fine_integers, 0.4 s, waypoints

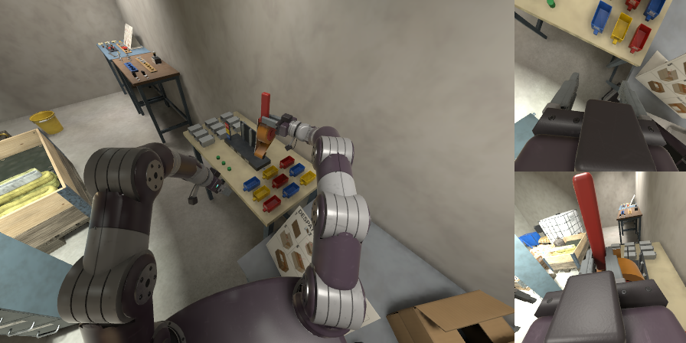R 720 -254 507, 78 62 -1, 62 -78 -5, 22. L 535 -4 334, 28 -35 -89, -79 -62 -1, 76. Base. Camera 23 -23 956, 66 -18 -73, -26 -97 0
71982,-25392,50690,-18467,-5984,-17911,2163,53486,-440,33420,25872,-12634,6155,7588,0,0,0

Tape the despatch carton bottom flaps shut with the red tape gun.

72083,-25272,50714,-18429,-6028,-17989,1197,53560,-241,33395,25872,-12631,6166,7588,-869,-435,-138
